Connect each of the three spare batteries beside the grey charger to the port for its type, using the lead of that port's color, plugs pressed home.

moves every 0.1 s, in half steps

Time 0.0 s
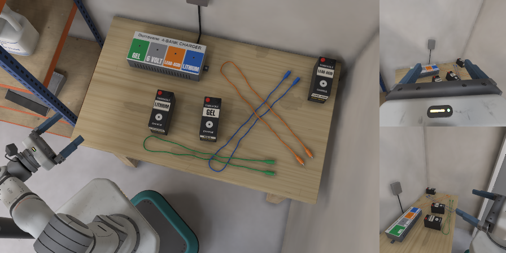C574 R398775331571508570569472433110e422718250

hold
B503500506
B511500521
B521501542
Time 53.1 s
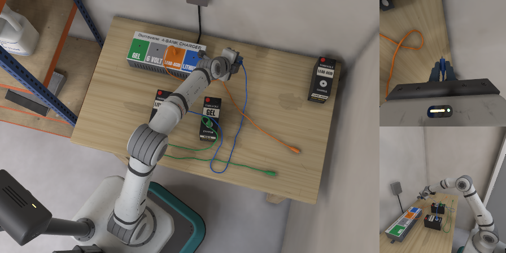C574 R525856420551571548526434570013e453778317

R420486517465454469500
R422486517463454468500
R422486517463452470500
R422486515463452470500
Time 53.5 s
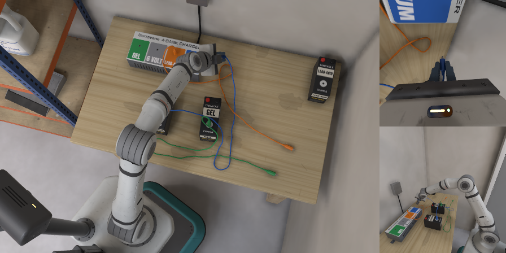C574 R509853423552572547487453587013e446775316

R422486515465452471500
R422486515465454471500
R424488515465454471500
R428494515466458473500
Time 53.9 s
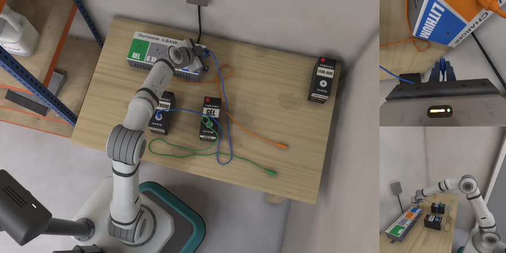C574 R495851425552572546455478587013e439774316

R434504514472464477500
R451520509481478486500
R471530505491488493500
R488524503
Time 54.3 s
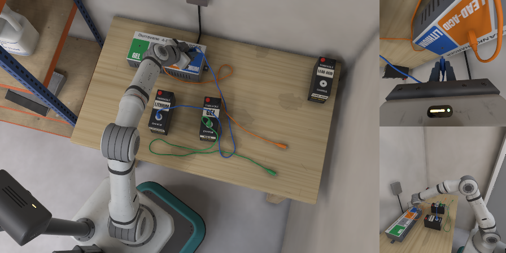C574 R483853428553572544436500577013e436775318

hold
hold
hold
hold
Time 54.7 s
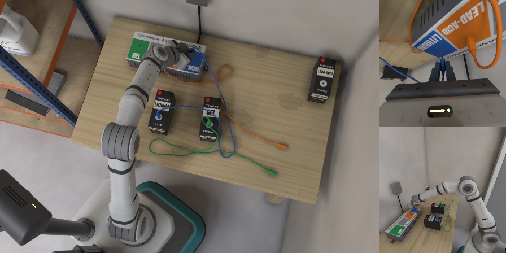C574 R482855428553572545435500576013e436775319

R496506496
R495514493
hold
R498504498
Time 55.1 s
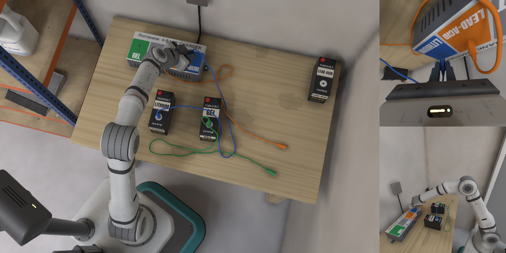C574 R482857427553572545435500576013e435775319

hold
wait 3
R502502500
R502504502
R500508502
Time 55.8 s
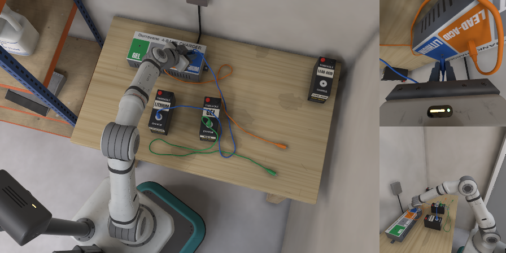C574 R482857427553572545435500576013e435775319

R498510500
R498512498
R500512498
R500514500
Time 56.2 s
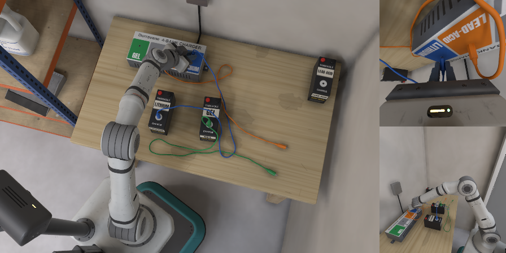C574 R482859427553572545435500576013e435775319

R500520500
R500524500
R500528500
R498526500
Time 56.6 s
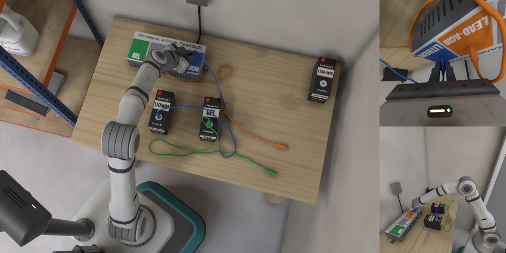C574 R482860427554571546435500576013e435776320

R498532500
R498534500
R500502502500500500500
R500502502498500504500
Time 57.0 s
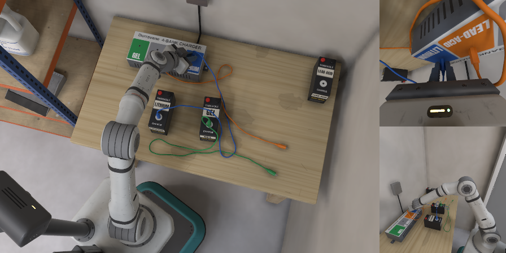C574 R482861427554570546435500576013e435776320

hold
hold
hold
hold
R498498500498500502500
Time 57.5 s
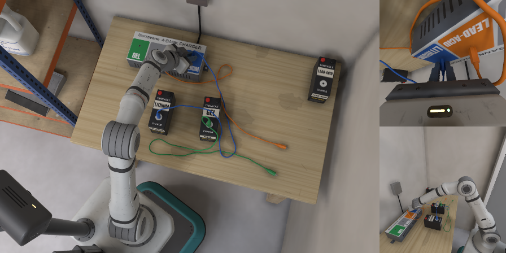C574 R482861427553571545436500576013e436776320

R498496500
hold
hold
R500498500500500500500
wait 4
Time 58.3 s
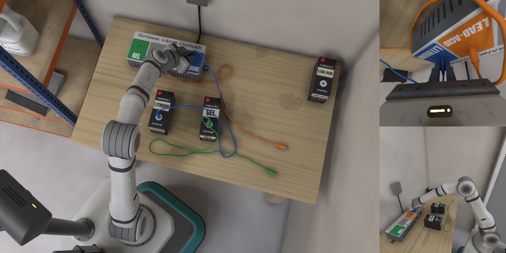C574 R482861427553572544436500577013e436776320

hold
hold
hold
R500500500500500500511
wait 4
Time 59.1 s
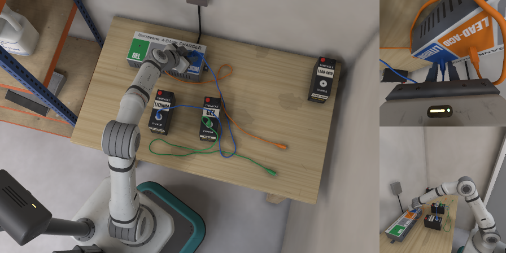C574 R482861427553572544436500577024e436776320

hold
R485476485500500500509
R471450465498498500500
R469426441487490491500
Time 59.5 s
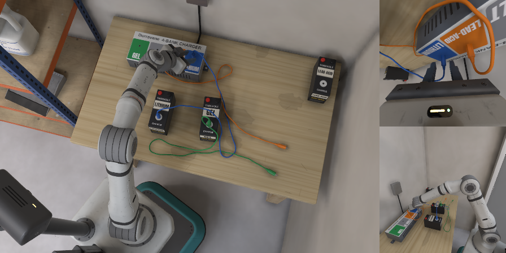C574 R478854423553572544435501576033e434773316

R485426424474482481500
R520442418464476474500
R552462415458472474500
R578482419454470474500
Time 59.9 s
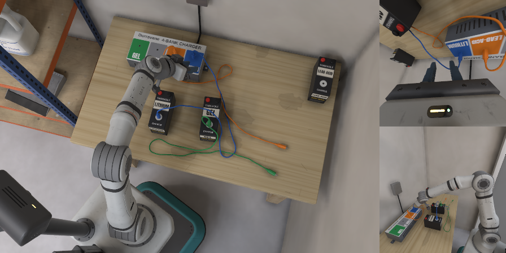C574 R484844406558573536426530560033e432767303

R585492426452470475500
R587496428452470477500
R589498428452470479500
R589498428452470481500
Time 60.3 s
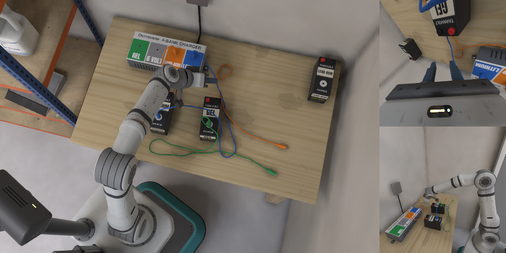C574 R502843392564573525423557529033e436765297

R589500430449470483500
R587502430449470487500
R587504430449470489500
R587506430449470491500
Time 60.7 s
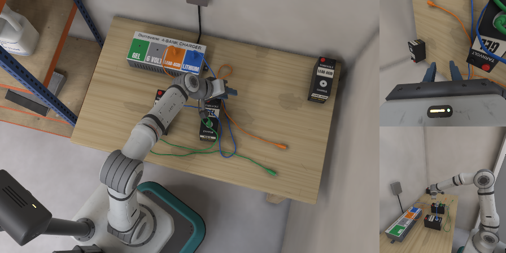C574 R520844378567574513427568490033e440765295

R587508430449470491500
R587514432448470495500
R587518430448470497500
R585524432446470501500
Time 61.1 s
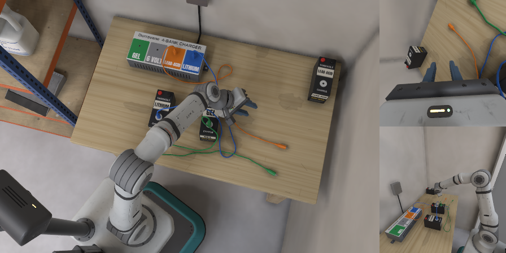C574 R537847364568574500435560452033e446766296

R583532430445468503500
R581542433447468505500
R579552433447468507500
R574564439447468509500
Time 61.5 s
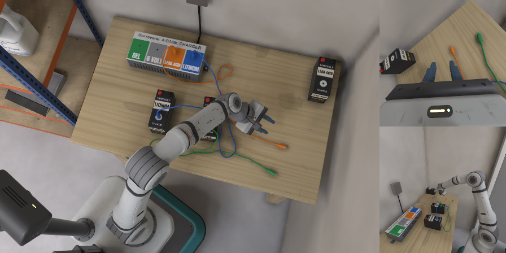C574 R552855352566574489446537425033e456770299

R570572444447468511500
R557576453453470514500
R544574462461476512500
R531562475475484508500
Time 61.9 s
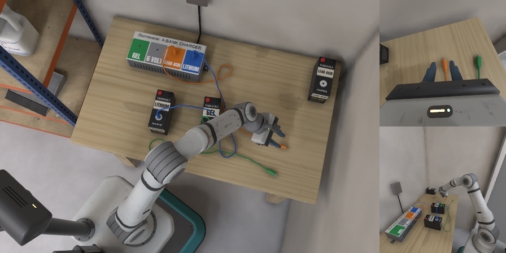C574 R565871342564574476463503407033e468777304

R519548486
R509526495498498502500
R502510498
R500500500500500500500
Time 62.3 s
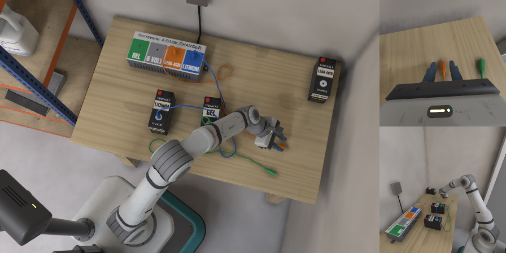C574 R567876341563574476464500407033e472780306

hold
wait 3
R500504502500498500500
R500508502500494498500
R500510500
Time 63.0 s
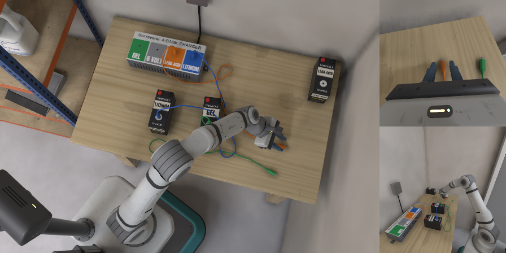C574 R567877341564573477466500406033e472780306

R500510500
R500512500
R500512500
R500512500
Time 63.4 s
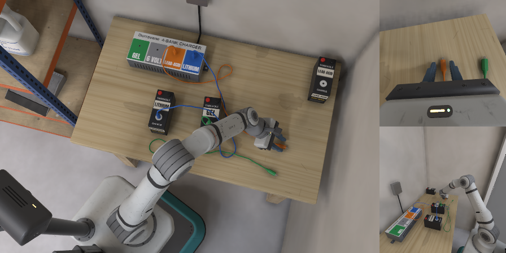C574 R567879341564573477467500406033e473781306

R500512500
R500512500
R498512498
R498512498
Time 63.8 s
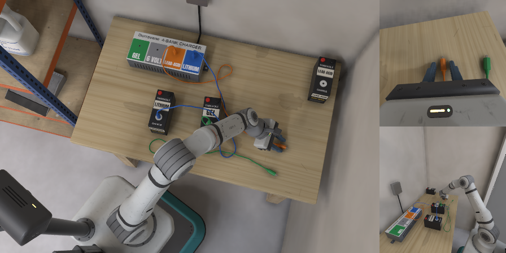C574 R567882341565573477467500406033e473782307

R500500500
hold
hold
hold
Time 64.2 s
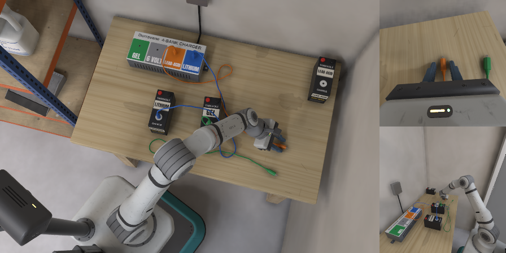C574 R567882341565573477467500406033e473782307

hold
hold
R500500498500500500466
hold
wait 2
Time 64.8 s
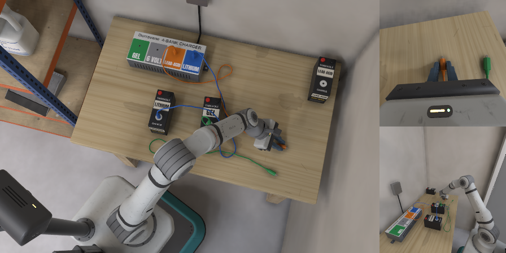C574 R567882341565573477467500406015e473782307

hold
hold
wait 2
R502472504504502498500
R507446511510508497500
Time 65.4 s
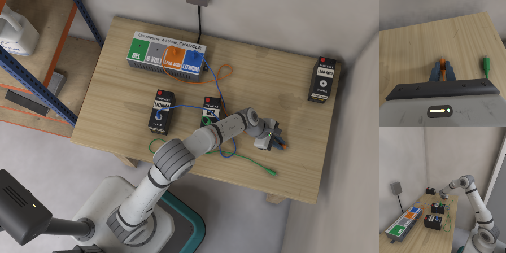C574 R567878342565573478466502406013e473781307

R512432519525518490500
R520440526542528486500
R523448532552532485500
R526450539553534487500
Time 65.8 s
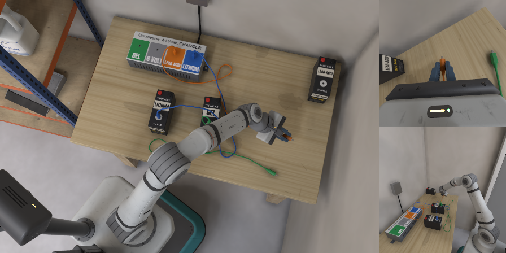C574 R571867347567573487450531419013e470778304

R530458543555534489500
R532464547555534491500
R532466547557534493500
R531466551557534495500
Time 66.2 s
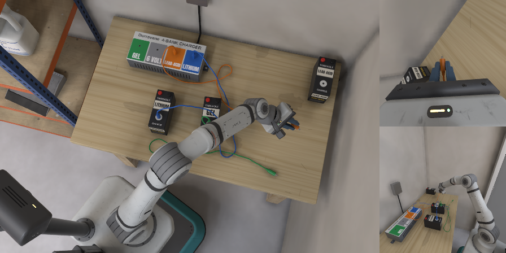C574 R577859356569572498437560451013e471779304

R533468551558534498500
R533472553558534500500
R533474553558534504500
R533476553558534505500
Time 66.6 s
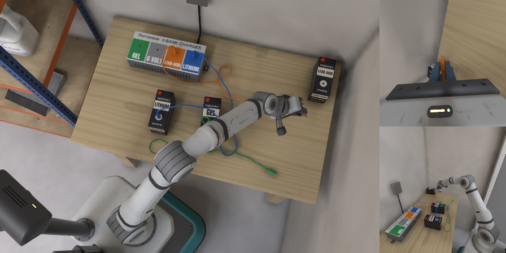C574 R583853367569571511429570494013e474781305

R535476554558534507500
R535478554555532509500
R535480552555532513500
R537480552557532515500
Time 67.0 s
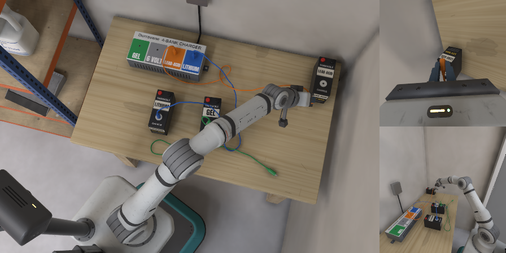C574 R590849378567570523427558536013e479786308

R537482550556532519500
R539482552554532521500
R539486552552532523500
R539490552552532523500
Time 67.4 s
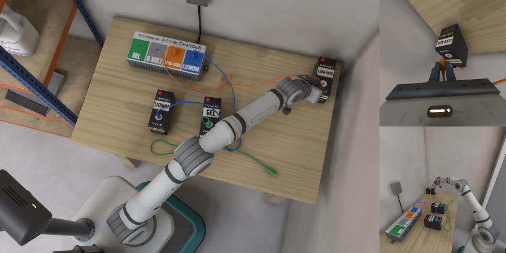C574 R598846388563570535432527569013e486795312

R536498548546528522500
R532506541538524522500
R525520531525514514500
R518530520513506507500
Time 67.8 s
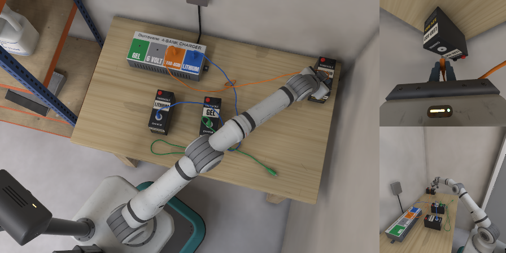C574 R604848396559569542441501581013e494806316

R509522509
hold
hold
hold
hold
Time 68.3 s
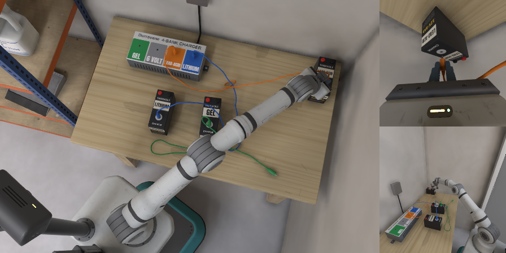C574 R605850397559568543441500581013e495809317

R498502498
R496504496
R496508496
R498512498
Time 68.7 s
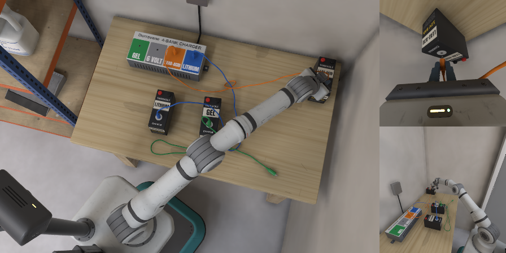C574 R604851396559568543441500581013e495808316

R500514500
R500512500
R498512498
R498512498
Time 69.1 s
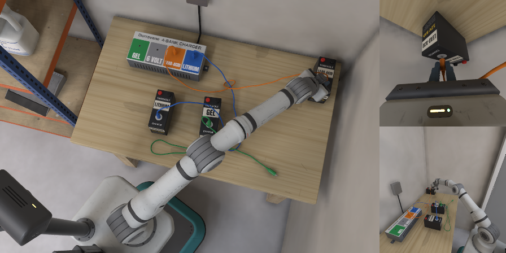C574 R604853396559568543441500581013e495808316

R500514500
R500518500
R500522500
R500524500
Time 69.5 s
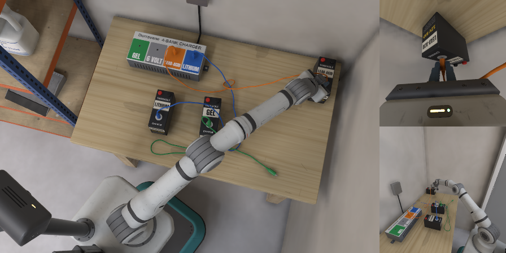C574 R604854396560567544441500581013e495807316

R500530500
R500534500
R500536500
R500536500
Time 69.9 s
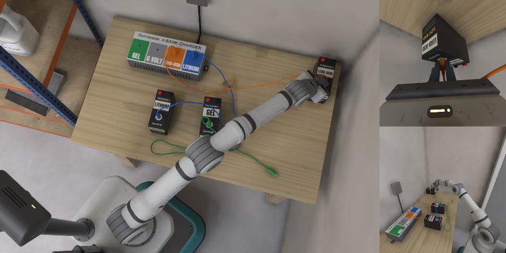C574 R604855396561566544441500581013e495807316

R500538500
R500544500
R502504500498500504500
hold
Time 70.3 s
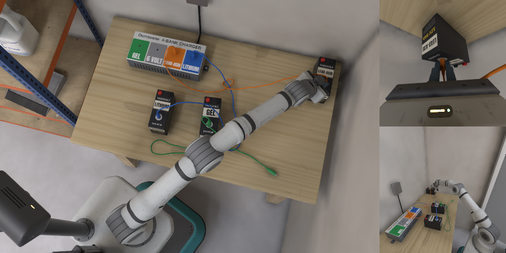C574 R604855396561566544441500581013e494807316

hold
hold
hold
hold
R500500500498502504500
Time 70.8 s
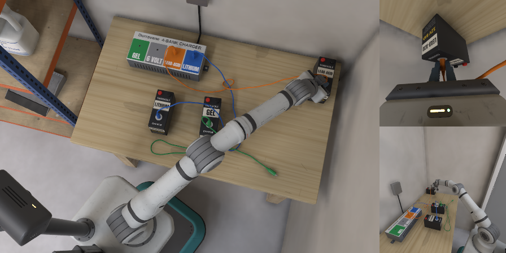C574 R604855396560567544441500581013e495807316

R500496500
R500496500498500502500
hold
hold
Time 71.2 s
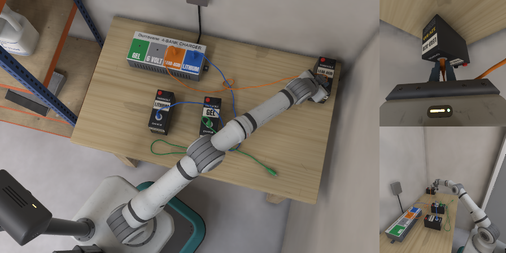C574 R604855396559569543441500581013e495808316

R500496500500500500511
hold
hold
hold
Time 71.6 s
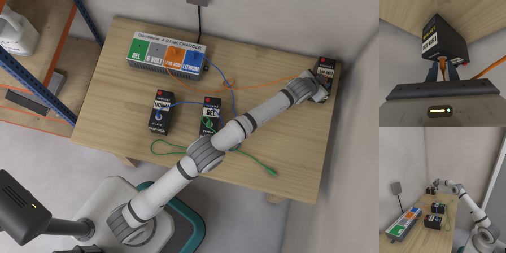C574 R604855396559569543441500581024e495808316

hold
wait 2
R483486486500500500509
R465470471498498498500
R447458447487494491500
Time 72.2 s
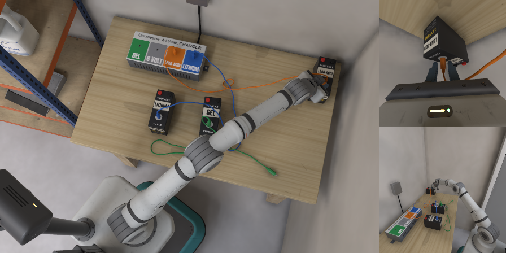C574 R601852394559568543441501581028e492802314

R442464432471486483500
R447478429456480478500
R452490429448478475500
R458502430444478477500
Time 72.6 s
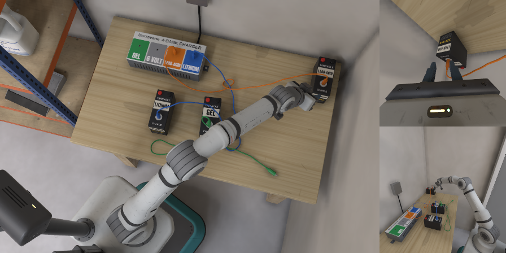C574 R591847380565569532435529570033e480787307

R459506428444476481500
R459506426441476484500
R459508426441476486500
R459510426439476490500
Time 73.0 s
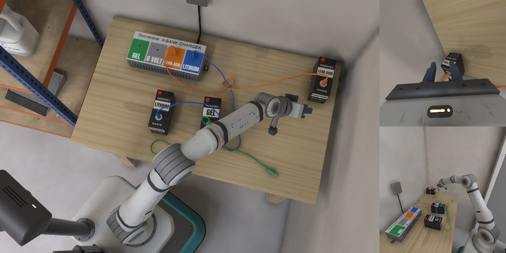C574 R584849367570570517431557545033e472779302

R457510424438476494500
R457510426438474498500
R457514426440474502500
R457518426439476506500
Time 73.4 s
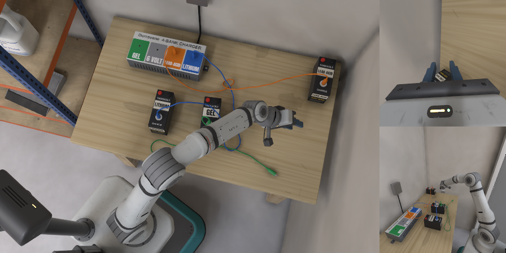C574 R574851350571570498430571499033e466774298

R457520426439476510500
R457522428441476512500
R456526430442474517500
R456530430444474521500
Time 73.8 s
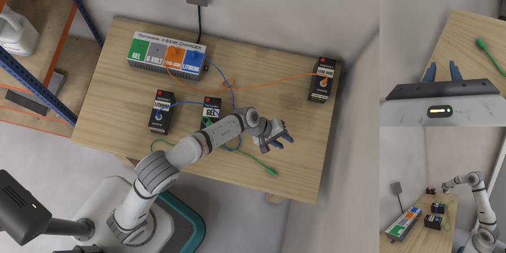C574 R566856336568571480429557459033e462772296

R458536432443474525500
R462544436445476527500
R467550441449476529500
R477556450455478530500
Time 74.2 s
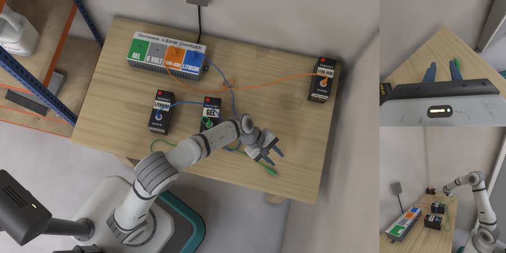C574 R558865323560572464431523431033e463772296

R484556458463480527500
R495552471476488518500
R500544482489494509500
R503528492
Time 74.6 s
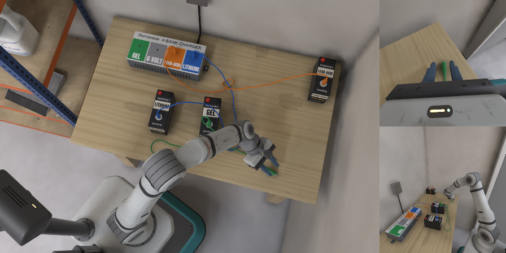C574 R557875316554572456437500422033e468775298

hold
hold
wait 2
R500500500
R498504498
